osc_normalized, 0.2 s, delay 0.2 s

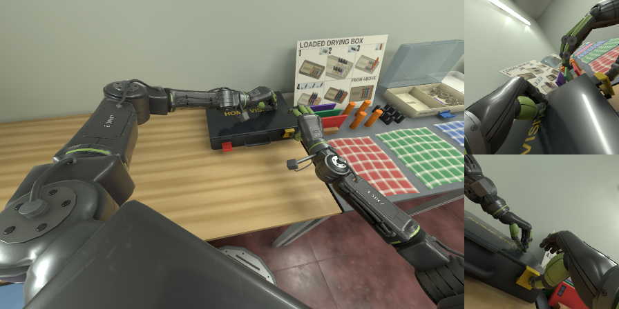R 594 57 102, 65 51 -57, 45 35 82, 69, tips 15 4 124, 21 88 125, 4 89 125, -13 89 122, -27 88 110. L 672 156 84, 50 -42 -76, -59 48 -65, 0, tips 14 -49 121, 21 -55 126, 4 -52 125, -12 -49 121, -28 -53 109. Base. Head 28 52. Camera 88 36 506, 54 29 -79, 47 -88 0

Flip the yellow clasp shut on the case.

[0.014, 0.005, 0.009, 0.000, 0.000, 0.000, -0.20, 0.000, 0.003, -0.006, 0.000, 0.000, 0.000, 0.000, 0.000, 0.000, 0.000, 0.000, 0.000, 0.000, 0.000, 0.000, 0.000, 0.000, 0.000, 0.000, 0.000, 0.000, 1.00, -0.005, 0.054, 0.025, 0.002, -0.021, 0.012, -0.002, -0.012, 0.005, 0.000, -0.005, 0.007, 0.000, 0.025, 0.000, 0.000, 0.000, 0.000, 0.000, 0.000]
